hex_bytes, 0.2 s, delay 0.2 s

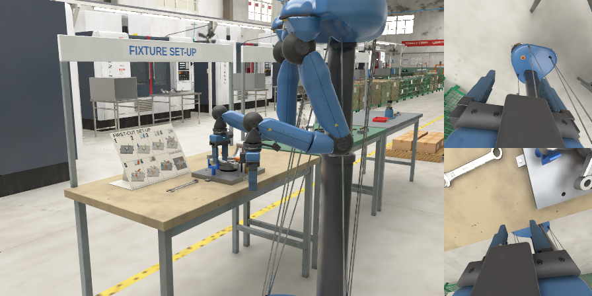R -12 438 1871, 0 100 0, 73 0 68, 49. L 107 419 1401, 0 100 0, 5 0 100, 94. Base. Camera 1432, 0 20 98, 100 1 0

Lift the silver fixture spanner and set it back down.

done
